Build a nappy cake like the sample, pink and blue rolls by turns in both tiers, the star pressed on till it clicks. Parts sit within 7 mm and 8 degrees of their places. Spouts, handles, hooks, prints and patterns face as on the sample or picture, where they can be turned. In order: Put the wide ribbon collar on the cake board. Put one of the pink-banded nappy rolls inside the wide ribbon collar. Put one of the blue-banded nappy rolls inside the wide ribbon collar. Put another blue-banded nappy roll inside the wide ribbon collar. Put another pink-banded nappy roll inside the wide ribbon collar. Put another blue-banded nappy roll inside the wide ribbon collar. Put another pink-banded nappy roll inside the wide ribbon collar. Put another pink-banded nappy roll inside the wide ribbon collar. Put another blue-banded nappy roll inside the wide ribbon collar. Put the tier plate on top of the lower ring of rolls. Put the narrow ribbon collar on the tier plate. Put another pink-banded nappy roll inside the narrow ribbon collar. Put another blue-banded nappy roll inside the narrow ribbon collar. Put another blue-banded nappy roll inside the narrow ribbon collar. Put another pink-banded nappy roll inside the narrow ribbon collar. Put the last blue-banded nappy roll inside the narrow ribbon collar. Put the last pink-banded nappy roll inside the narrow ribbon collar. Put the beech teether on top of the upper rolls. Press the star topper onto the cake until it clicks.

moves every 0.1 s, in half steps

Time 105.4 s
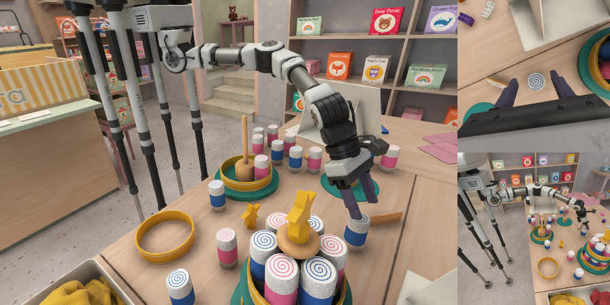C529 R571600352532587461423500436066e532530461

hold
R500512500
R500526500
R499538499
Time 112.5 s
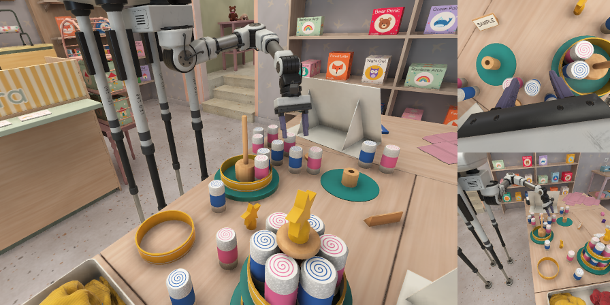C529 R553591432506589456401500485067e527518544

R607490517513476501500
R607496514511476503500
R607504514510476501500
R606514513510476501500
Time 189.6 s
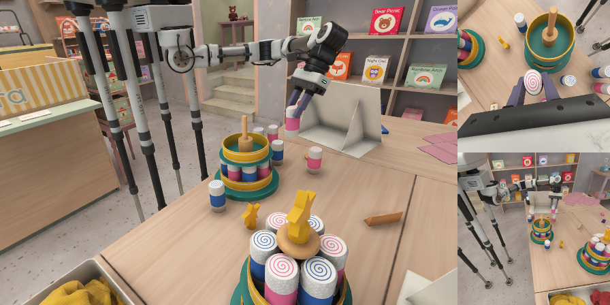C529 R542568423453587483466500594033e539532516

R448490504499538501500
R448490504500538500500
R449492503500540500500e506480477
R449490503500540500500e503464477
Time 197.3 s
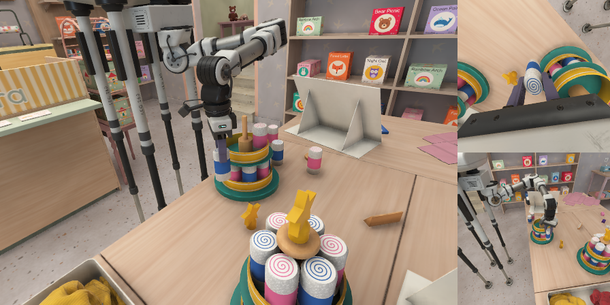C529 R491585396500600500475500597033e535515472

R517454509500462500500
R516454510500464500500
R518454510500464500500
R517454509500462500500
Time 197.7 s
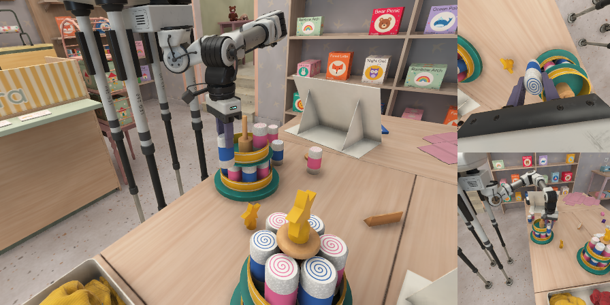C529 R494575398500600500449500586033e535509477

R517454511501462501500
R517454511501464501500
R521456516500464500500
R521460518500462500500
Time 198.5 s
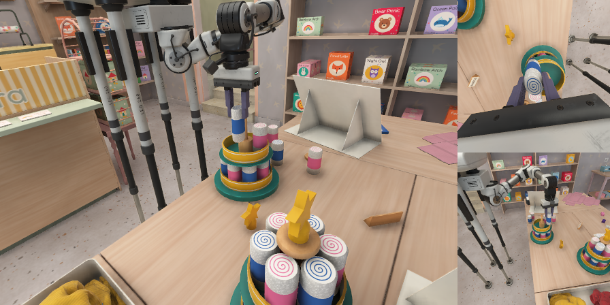C529 R504560407500600500412500547033e535499490

R531480534500462500500e507512541
R531480534500464500500
R528482531500468500500
R527486527501472499500
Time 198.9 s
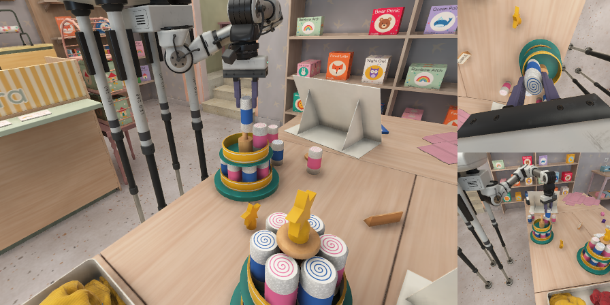C529 R509556413500600499403500526033e535500499

R520492520501478499500
R513498513500484500500
R506500506
R503500503
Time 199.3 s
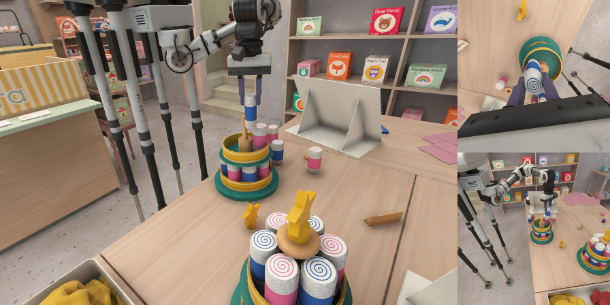C529 R512555416500600500401500514033e535499503

hold
hold
R500518500
R500538500
R499558499
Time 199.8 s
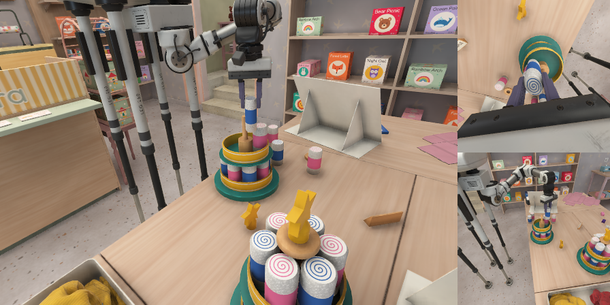C529 R513559416500600500401500515033e535500503

R499570499
R500574500
R500570500
R500560500500500500500
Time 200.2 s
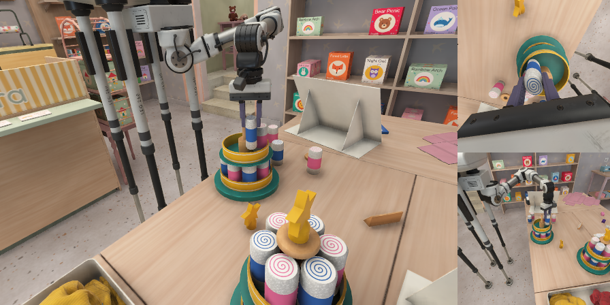C529 R512574416500600500401500515033e537507502

R500548500
R500534500
R500522500500500500528
R500510500
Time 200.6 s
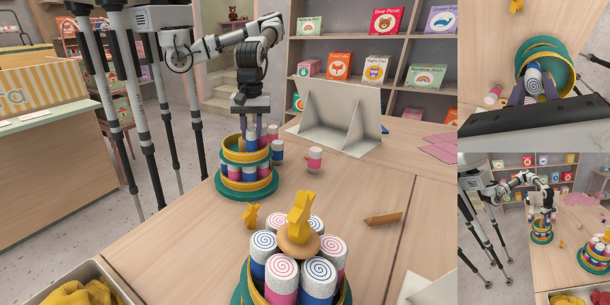C529 R512581416500600500401500515033e538510501

R500504500
hold
hold
hold
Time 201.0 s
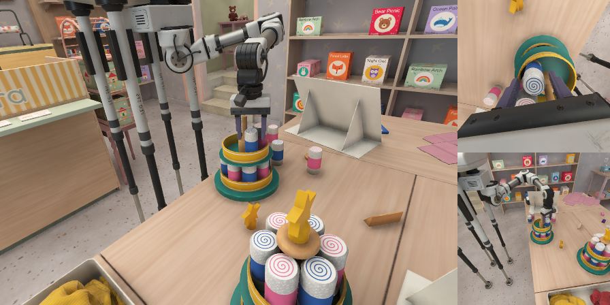C529 R512582416500600500401500515061e538510501

hold
hold
R500478500
R501452501
R508434506
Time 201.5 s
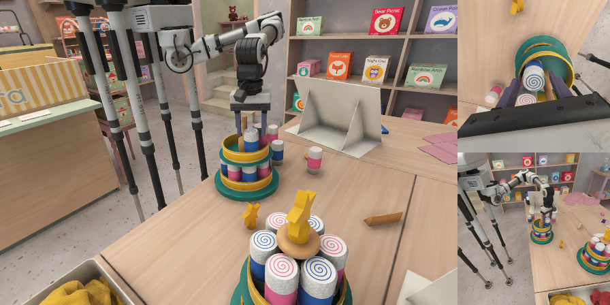C529 R512579416500600500401500515061e538508501

R520428514
R535432530
R551444545500498500500
R558472561
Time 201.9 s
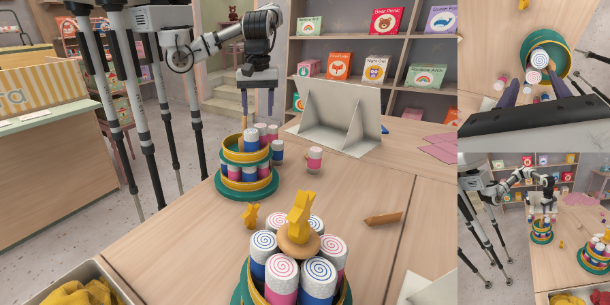C529 R519564422500600500401500514061e535503510

R559502571
R555534575
R549558572
R539576565501498501500
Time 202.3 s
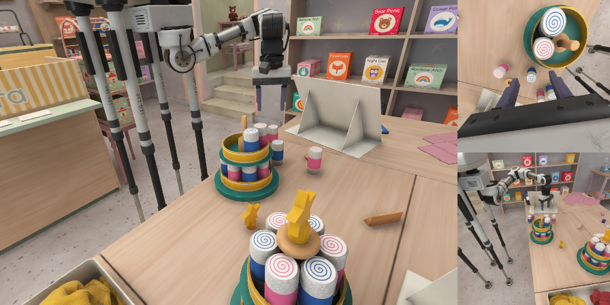C529 R531569437500600500401500514061e533507527

R532584558
R530590552
R525592548
R521588541
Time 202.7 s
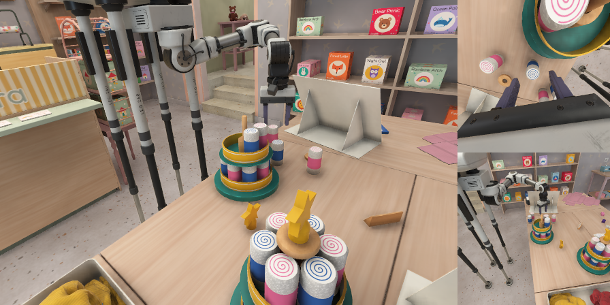C529 R537588448499600500401499513061e531517537

R517578534e493546527
R511558523501498499500
R507540513
R503518506
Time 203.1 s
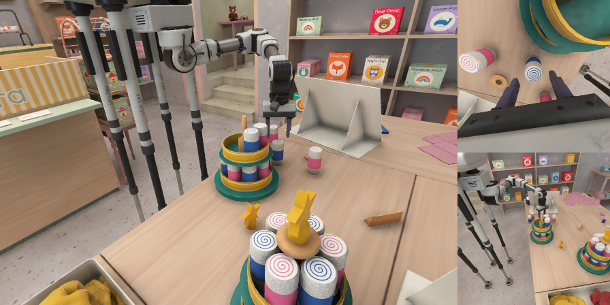C529 R539600453499600500401499512061e530524541

R500506503
hold
hold
R500516500
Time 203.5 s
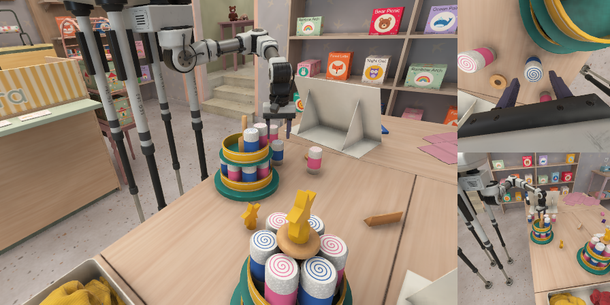C529 R539601454499600500401499512061e530524541

R500532500
R501542499
R500542500
R500534500
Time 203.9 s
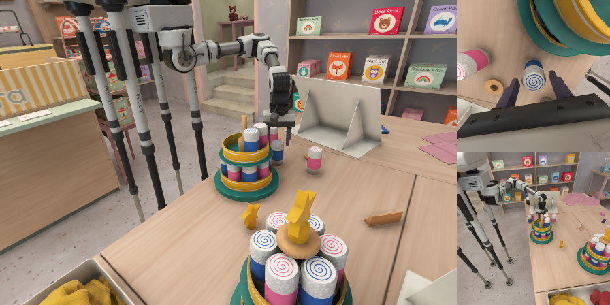C529 R539609454499600500401499512061e530528540

R500522500499500499471
R500512500
hold
hold
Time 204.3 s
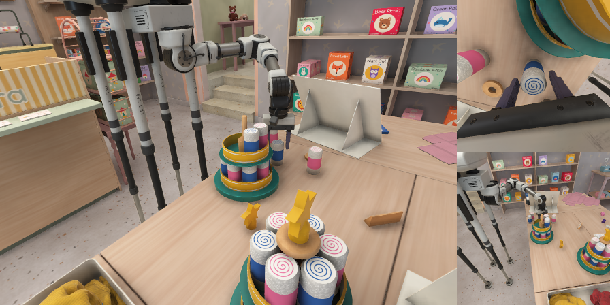C529 R539612454500600500401500512061e530530540

hold
hold
hold
hold
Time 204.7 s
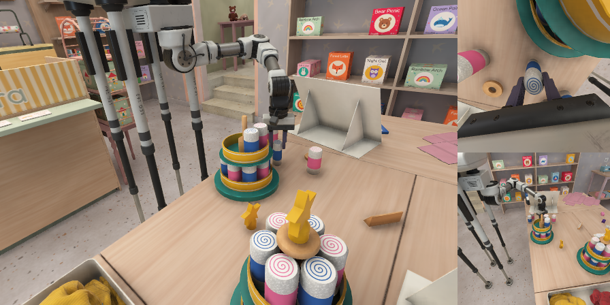C529 R539612454500600500401500512035e530530540

R500500500500500500494
hold
hold
hold
R500478500
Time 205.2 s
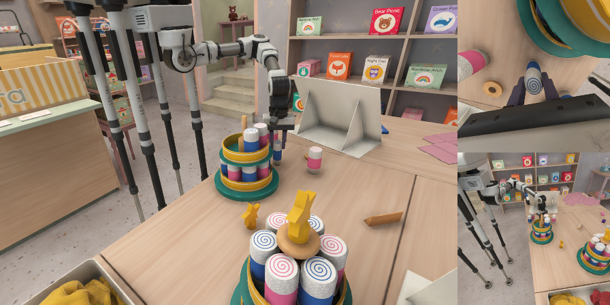C529 R539612454500600500401500512032e530530540

R499454499500498500508
R494426497500494500500
R489408497500490500500
R480400494500488500500
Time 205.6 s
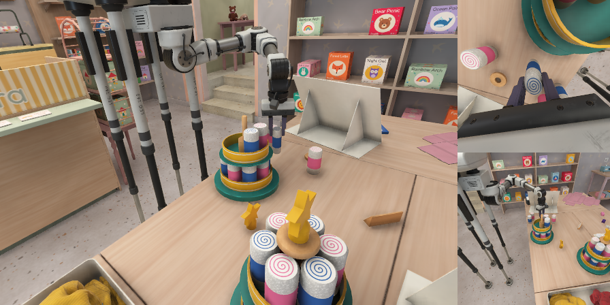C529 R538598453500600500400500508033e529522541

R473402493501488501500
R468402490501488501500
R465404490500488500500e493456496
R460406489500488500500
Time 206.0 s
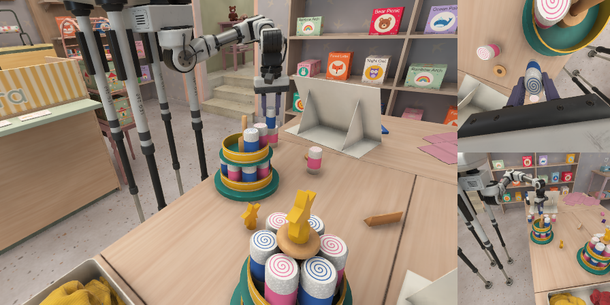C529 R531575451501600500400501498033e528511541

R459408487500488500500
R455416474500490500500
R452428463499490501500
R452448452500492503500
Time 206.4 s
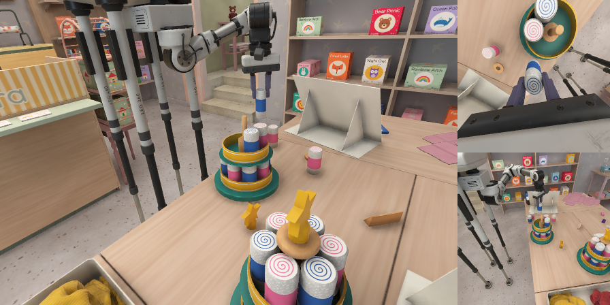C529 R521558445500600500400500490033e527501536

R458466449500494500500e520486441
R468482456500496500500e526514446
R480494469e520518463
R490500484
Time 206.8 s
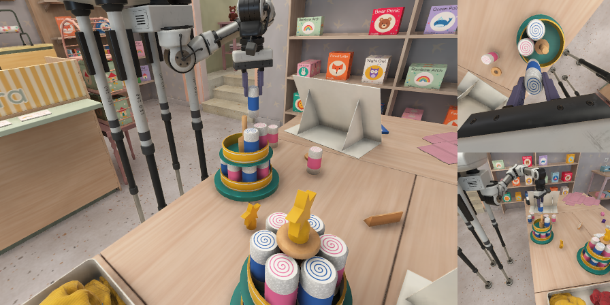C529 R516555437500600500401500488033e531501526

hold
hold
hold
R501518499
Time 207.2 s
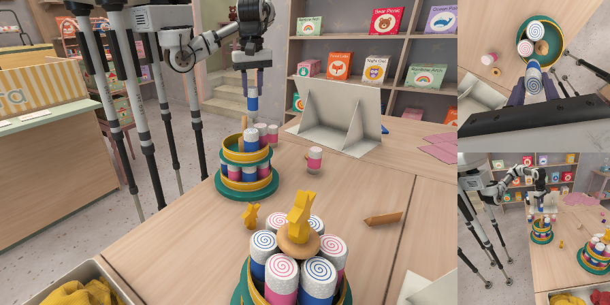C529 R515555437500600500401500488033e531501525

R501538499
R501558499
R500570500
R500574500
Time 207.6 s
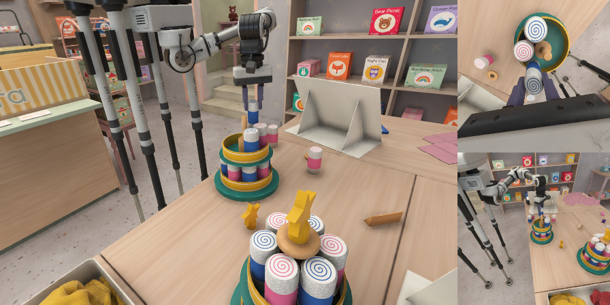C529 R515568437500600500401500488033e533505525

R500570500
R500560500
R500548500
R500534500
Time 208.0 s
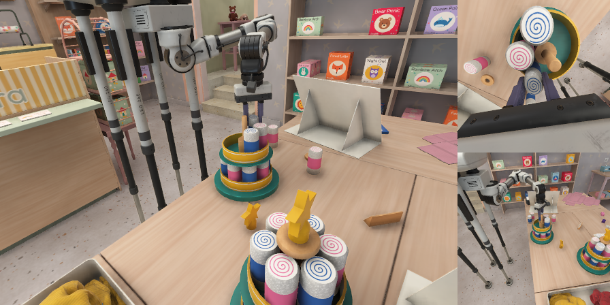C529 R515580437500600500401500488033e535511524

R500522500500500500527
R500512500
hold
hold
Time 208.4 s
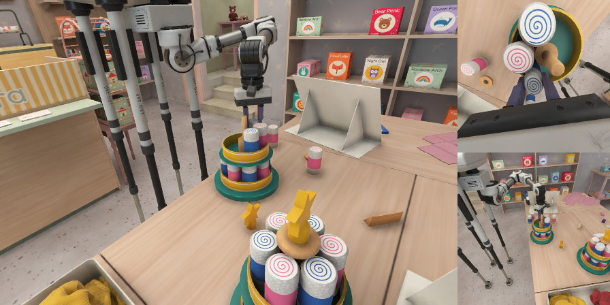C529 R515582437500600500401500488039e535512524

hold
hold
hold
hold
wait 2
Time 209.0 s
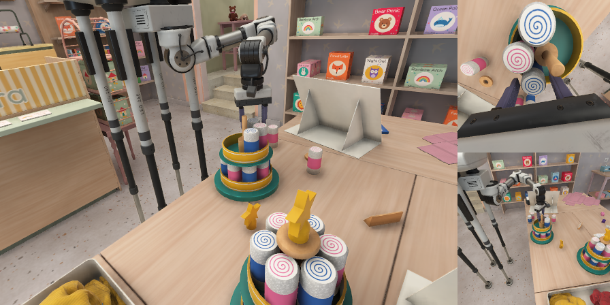C529 R515582437500600500401500488060e535512524

R500478500
R501458501
R507452501500502500500
R518458499500504500500
